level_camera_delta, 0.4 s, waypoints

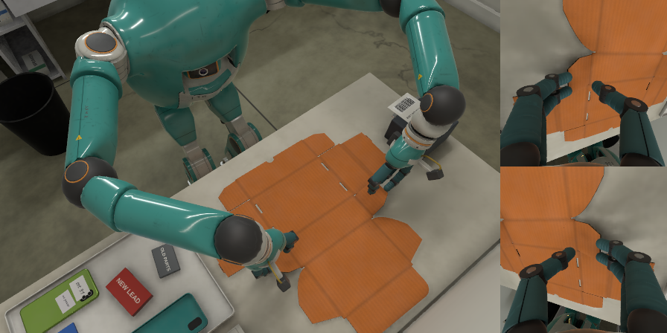R 22 735 220, 28 94 18, -79 33 -52, 30, tips 0 -21 146, 12 26 148, -12 26 148. L 256 734 375, -27 94 -20, -78 -34 -53, 28, tips 0 21 146, 12 -25 148, -12 -25 148. Base. Camera 794, -4 86 51, 100 5 0

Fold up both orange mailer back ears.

R546485531501499499488t500500500i500487497m500486497 L455485471499501502490t500500500i500510497m500510497 B500500500
